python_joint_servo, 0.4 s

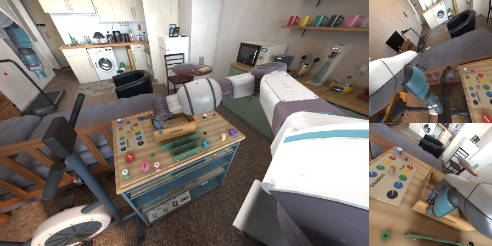R joints 111 68 -103 120 43 -76 93, 665 -362 103, -1 0 -100, 86 -51 -1, 3, tips 21 44 153, 29 67 154, 6 69 155. L joints 109 11 -47 83 41 -109 47, 831 -41 492, 0 0 -100, -100 0 0, 119, tips 22 14 152, 30 -130 154, 6 -130 154. Torso joints 470. Camera 179 -62 620, 52 -56 -64, -73 -68 0
right.servo_j([1.936, 1.192, -1.804, 2.097, 0.752, -1.321, 1.621])
right.gripper.move(0.003)
right.move_thumb(0.021, 0.044, 0.153)
right.move_index(0.029, 0.067, 0.154)
right.move_middle(0.006, 0.069, 0.155)
left.servo_j([1.898, 0.190, -0.826, 1.444, 0.723, -1.895, 0.820])
left.gripper.move(0.119)
left.move_thumb(0.022, 0.014, 0.152)
left.move_index(0.030, -0.130, 0.154)
left.move_middle(0.006, -0.130, 0.154)
torso.move(0.470)

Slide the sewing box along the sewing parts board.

right.servo_j([1.934, 1.190, -1.804, 2.094, 0.744, -1.328, 1.629])
right.gripper.move(0.006)
right.move_thumb(0.021, 0.042, 0.154)
right.move_index(0.030, 0.069, 0.154)
right.move_middle(0.006, 0.071, 0.155)
left.servo_j([1.898, 0.189, -0.826, 1.443, 0.723, -1.895, 0.820])
